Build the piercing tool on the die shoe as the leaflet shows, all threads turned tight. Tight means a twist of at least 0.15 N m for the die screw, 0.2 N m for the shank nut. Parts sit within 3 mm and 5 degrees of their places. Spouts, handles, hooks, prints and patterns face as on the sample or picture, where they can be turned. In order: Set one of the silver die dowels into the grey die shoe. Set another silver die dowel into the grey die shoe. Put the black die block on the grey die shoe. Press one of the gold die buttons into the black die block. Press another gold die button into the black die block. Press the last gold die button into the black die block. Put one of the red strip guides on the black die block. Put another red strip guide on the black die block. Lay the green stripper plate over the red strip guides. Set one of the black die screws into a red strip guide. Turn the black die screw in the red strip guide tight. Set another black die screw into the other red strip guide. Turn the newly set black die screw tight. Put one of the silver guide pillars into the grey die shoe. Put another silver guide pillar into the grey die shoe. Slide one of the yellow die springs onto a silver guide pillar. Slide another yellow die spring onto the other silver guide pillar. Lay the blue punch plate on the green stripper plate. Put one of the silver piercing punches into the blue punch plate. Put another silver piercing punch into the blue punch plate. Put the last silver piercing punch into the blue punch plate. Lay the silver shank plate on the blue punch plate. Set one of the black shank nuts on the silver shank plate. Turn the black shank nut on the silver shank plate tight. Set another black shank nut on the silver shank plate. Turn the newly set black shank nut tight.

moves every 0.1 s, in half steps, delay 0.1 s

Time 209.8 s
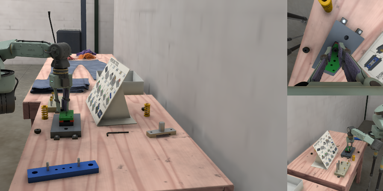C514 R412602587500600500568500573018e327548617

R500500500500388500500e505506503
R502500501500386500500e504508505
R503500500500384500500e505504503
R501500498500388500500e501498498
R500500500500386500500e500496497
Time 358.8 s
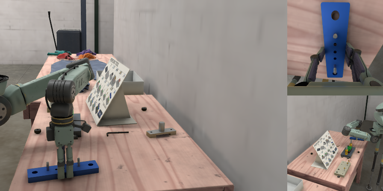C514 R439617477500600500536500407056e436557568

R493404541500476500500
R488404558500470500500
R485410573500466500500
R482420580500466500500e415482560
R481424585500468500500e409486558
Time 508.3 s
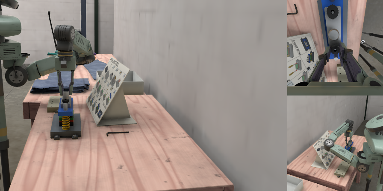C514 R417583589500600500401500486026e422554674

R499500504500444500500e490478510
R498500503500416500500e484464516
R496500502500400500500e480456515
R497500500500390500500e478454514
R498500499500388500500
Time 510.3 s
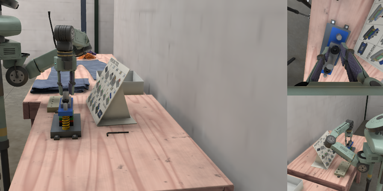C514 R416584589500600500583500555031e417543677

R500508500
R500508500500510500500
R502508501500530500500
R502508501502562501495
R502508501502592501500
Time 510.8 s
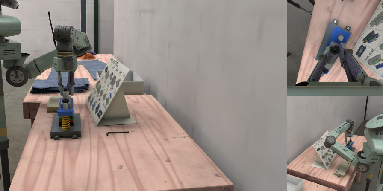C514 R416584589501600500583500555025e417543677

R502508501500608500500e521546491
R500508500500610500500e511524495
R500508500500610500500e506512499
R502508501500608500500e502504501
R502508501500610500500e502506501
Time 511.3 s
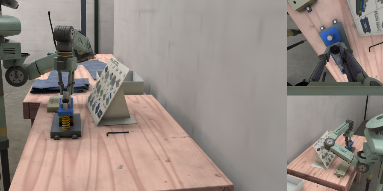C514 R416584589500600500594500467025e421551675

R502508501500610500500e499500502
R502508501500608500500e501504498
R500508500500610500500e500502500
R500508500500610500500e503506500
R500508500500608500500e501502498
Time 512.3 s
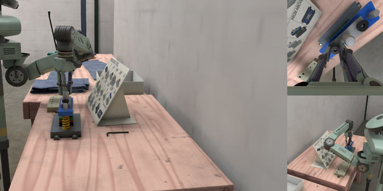C514 R417584589500600499438500422025e421551675

R500508500500608500500e507518493
R500508500500596500500e513530489
R500508500500576500500e513532489
R500508500500546500500e507520493
hold
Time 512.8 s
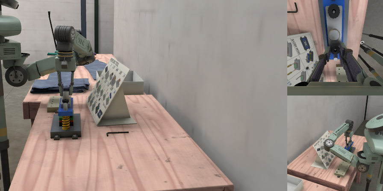C514 R417584589500600500401500489025e423555674

hold
hold
R500500500500500500500
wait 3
R500504500500498500510
R500506500500492500506
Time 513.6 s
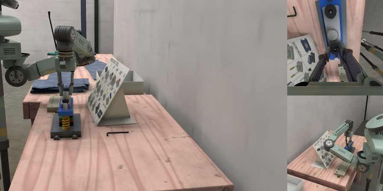C514 R417584589500600500400500492025e423556674

R499506502500470500500
R498502503500444500500e491478513
R498500503500416500500
R498500503500396500500e481456516
R497500500500388500500
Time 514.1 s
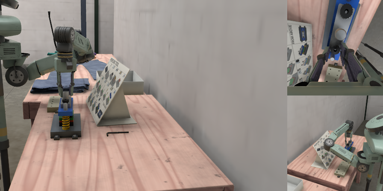C514 R416585590500600500414500448031e422552676

R498500499500386500500e475450511
R502500497500388500500e484468506
R504498498500386500500e492482501
R504500498500386500500e501502498
R503500500500386500500e500502500
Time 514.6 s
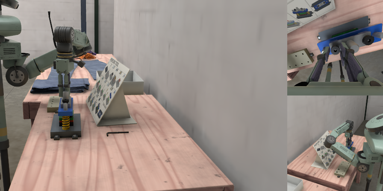C514 R416585589500600500488500401031e417543678

R503500502500386500500e502504501
R502500504500384500500e502504504
R500500503500386500500e499498504
R500500503500386500500e498496503
R499500502500386500500e496492502
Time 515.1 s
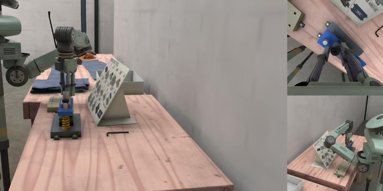C514 R417585590500600500579500438031e417543678

R498500499500388500500e501502498
R498500496500388500500e501500496
R499500494500390500491e502502494
R500500497500400500500e498496496
R500500497500424500500e505510496
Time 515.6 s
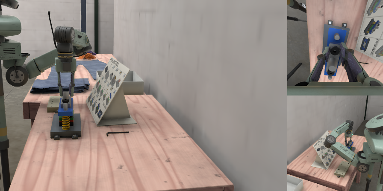C514 R417585589500600500591500542027e417543678

R500500500500466500500
R500500500500512500500
R500500500500558500495
R500500500500590500500e513526492
R500500500500604500500
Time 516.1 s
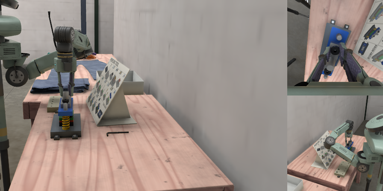C514 R417585589500600500591500541025e419547677

R500500500500608500500e513528492
R500500500500606500500e508516496
R500500500500608500500e499496502
R500500500500606500500e499498502
R500500500500608500500e498496503
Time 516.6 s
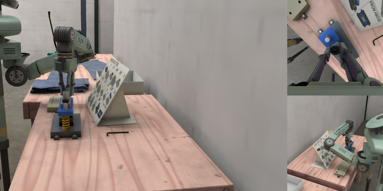C514 R417585589500600500586500449025e421551675

R500500500500608500500e504510498
R500500500500608500500e500502500
R500500500500608500500e502506497
R500500500500608500500e498496503
R500500500500606500500e501502498
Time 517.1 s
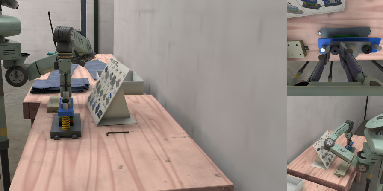C514 R417585589500600500508500400025e421552675

R500500500500606500500e498494503
R500500500500606500500e501504498
R500500500500606500500e499498502
R500500500500608500500e502506497
R500500500500606500500
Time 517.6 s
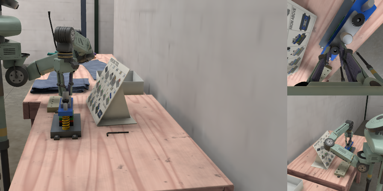C514 R417585589500600500424500435025e421552675

R500500500500594500500e510524490
R500500500500576500500e499496502
R500500500500544500500
hold
hold
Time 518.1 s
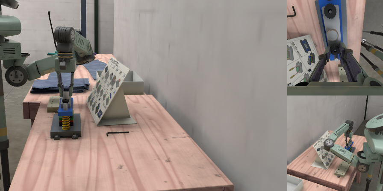C514 R417585589500600500400500493025e422553675

hold
R500500500500496500510e496492502
R500500500500488500506
R500500503500468500500
R499500504500444500500e490476510
R498500503500418500500
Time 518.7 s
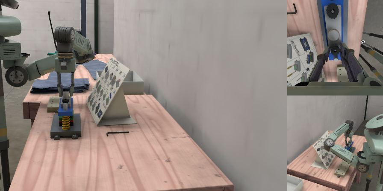C514 R417585589500600500402500483031e421552675

R496500502500396500500e478454514
R497500500500388500500
R498498499500386500500e488476504
R501498496500386500500e496490499
R502500497500386500500e500498497
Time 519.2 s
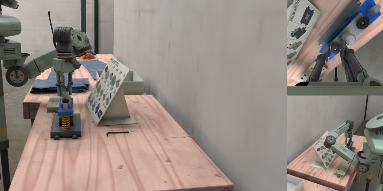C514 R416585590500600500451500413031e417543678

R504500498500388500500e501502498
R504500501500388500500e499498502
R503500502500384500500e502504501
R502500504500384500500e500502503
R500500503500386500500e500502503
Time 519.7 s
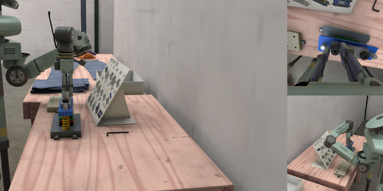C514 R417585590500600500548500412031e417543678

R500500503500388500500e502504501
R500500500500384500500e500500500
R498500499500386500500e502504497
R498500496500388500500
R498500496500388500491e501498496
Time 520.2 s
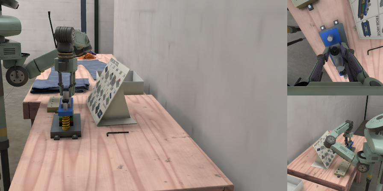C514 R417585590500600500600500494031e417543678

R500498497500400500500
R500500497500424500500e501502498
R500500500500468500500
R500500500500512500500
R500500500500558500495
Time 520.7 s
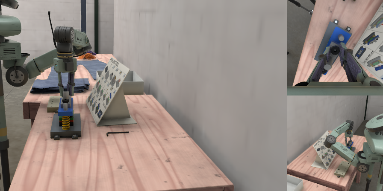C514 R417585589500600500578500562025e417543677

R500500500500590500500
R500500500500604500500e521544488
R500500500500606500500e515534489
R500500500500606500500e508518496
R500500500500608500500e499498502
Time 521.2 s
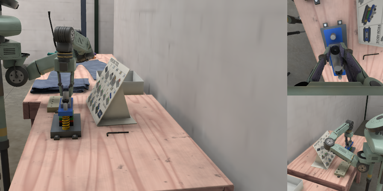C514 R417585589500600500600500494025e421551675

R500500500500606500500e499496502
R500500500500608500500e498496503
R500500500500608500500e500502500
R500500500500608500500e499498502
R501500498500608500500e501502498
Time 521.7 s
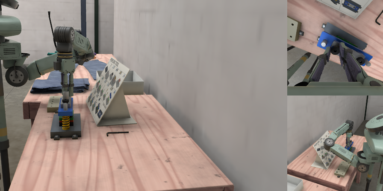C514 R417585589500600500553500415025e421552675

R501500498500608500500e499496502
R501500498500606500500e501502498
R500500500500606500500e499498502
R500500500500606500500e501502498
R500500500500606500500e498496499
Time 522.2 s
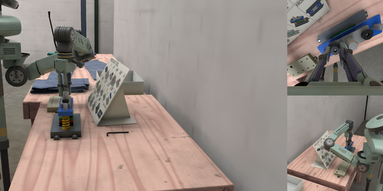C514 R417585589500600500470500405025e421552675

R501500498500608500500e505510493
R501500498500604500500e509520491
R501500498500594500500e502506497
R500500500500574500500e499496502
R500500500500542500500
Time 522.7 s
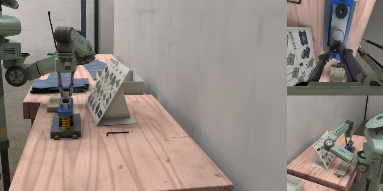C514 R417585589500600500405500467025e422553674

R500500500500518500500
hold
hold
R500500500500496500510
R500500500500488500506
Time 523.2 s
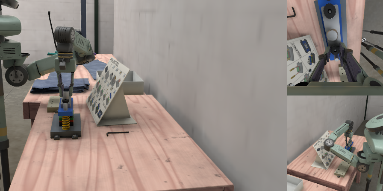C514 R417585589500600500400500494025e422553674

R500500500500468500500
R500500503500442500500e489476512
R498500503500416500500
R495500504500396500500e477454518
R497500500500388500500
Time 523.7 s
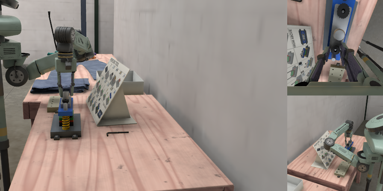C514 R417585590500600500410500456031e420549676

R501498498500388500500e487474505
R501498496500386500500e496490499
R502500497500386500500e501500498
R504500498500386500500
R504500501500386500500e499498502
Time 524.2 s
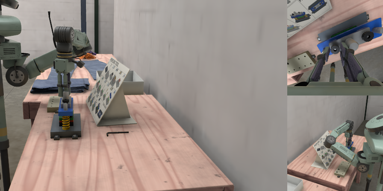C514 R416585589500600500489500401031e417543678

R503500502500384500500e502504501
R503500502500386500500e500502503
R500500503500384500500e500504503
R498500503500386500500e499500502
R500500500500386500500e500502500
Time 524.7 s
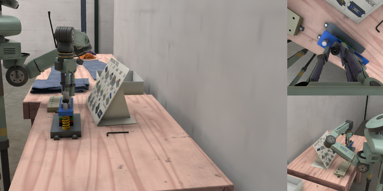C514 R417585590500600500579500438031e417543678

R500500497500386500500e502502497
R498500496500386500500e501500496
R498500496500390500491e503504495
R500500497500402500500
R501500498500424500500
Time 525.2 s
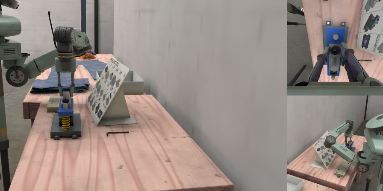C514 R417585589500600500594500534031e417543678

R500500500500466500500
R500500500500510500500
R500500500500558500495
R500500500500590500500
R500500500500606500500e522544486
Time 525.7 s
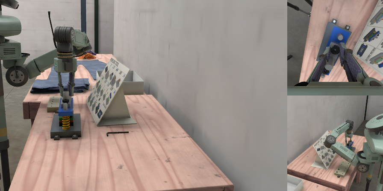C514 R417585589500600500584500555025e418544677

R500500500500606500500
R500500500500608500500e506514495
R500500500500606500500e502506497
R500500500500608500500e496492502
R502500501500604500500e500502500
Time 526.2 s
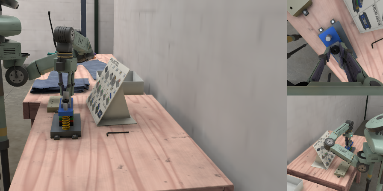C514 R417585589500600500590500456025e421551675

R502500501500606500500e498494503
R503500500500606500500e502504497
R501500498500606500500e497492500
R501500498500608500500e501502498
R501500498500606500500e498494503
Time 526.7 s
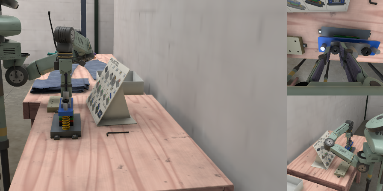C514 R416585589500600500517500401025e421551675

R501500498500606500500e502506497
R501500498500606500500e501502498
R501500498500606500500e501504498
R501500498498606499500e502506497
R501500498498604499500e500502500
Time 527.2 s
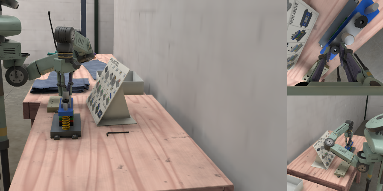C514 R417585589500600500430500429025e422552675

R500500497500594500500e502504497
R500500497500576500500
R500500497500544500500
hold
hold
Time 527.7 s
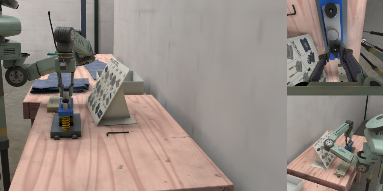C514 R417585589500600501400500492025e423555674

hold
R500500497499496502510
R500500497499488502506
R498500499498466499500e493482510
R499500502498442499500
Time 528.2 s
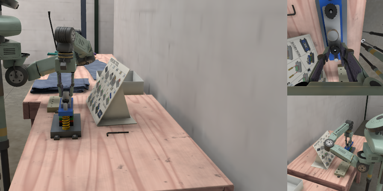C514 R417585589499600500401499488031e423555674

R497500505500416500500e483462517
R498500503500396500500
R497498500500388500500e475450514
R498498499500386500500
R501500498500386500500e490480503
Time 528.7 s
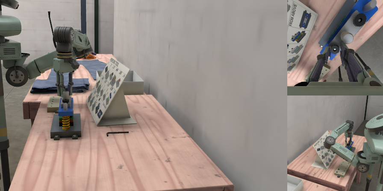C514 R416585590500600500434500425031e418545677

R504500498500384500500e501502498
R504500498499386502500e501502498
R503500500500388500500e503504500
R503500502500386500500e500500500
R503500502500384500500e502504501
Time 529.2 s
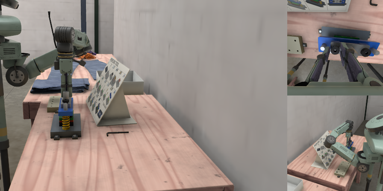C514 R417585589500600500539500408031e417543678

R502500504500388500500e502504501
R499500502500388500500e499498502
R500500500500388500500e497496500
R498500499500384500500e496492499
R498500496500386500500e502500494
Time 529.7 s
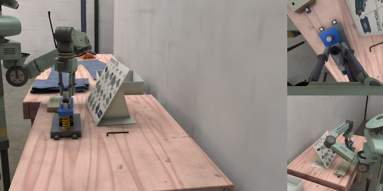C514 R417585590500600500599500483031e417543678

R498500496500386500491e499496494
R500500497500402500500e505506493
R501498498500422500500
R501498498500468500500
R501498498500512500500
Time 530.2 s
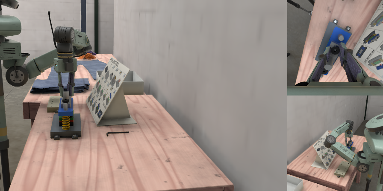C514 R417585589500600500578500562025e417543677

R500500500500558500495
R500500500500590500500e515530493
R500500500500604500500e513528492
R501500498500608500500
R501500498500608500500e515534489
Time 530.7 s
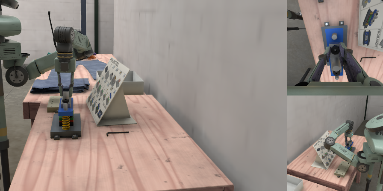C514 R417585589500600500600500503025e420548676

R501500498499606502500e507516497
R501500498499608502500e498496503
R501500498500608500500e499498502
R501500498500608500500e499496502
R501500498500608500500e502502501
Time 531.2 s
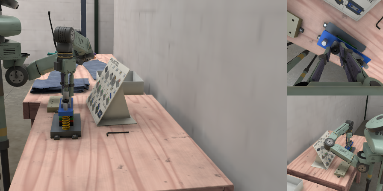C514 R417585589500600500560500420025e421551675

R501500498499606502500e499498502
R501500498499606502500e500502500
R501500498500604500500e499498502
R500500497498606499500e501502498
R500500497498608499500e499496502
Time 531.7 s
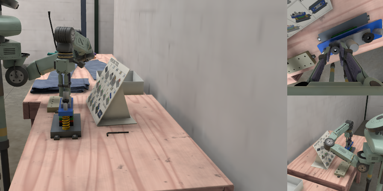C514 R417585589500600500471500404025e421551675

R500500497500608500500e501502498
R500500497499608502500e499498502
R500500497499604502500e503510495
R500500497499592502500
R500500497500574500500e511526488
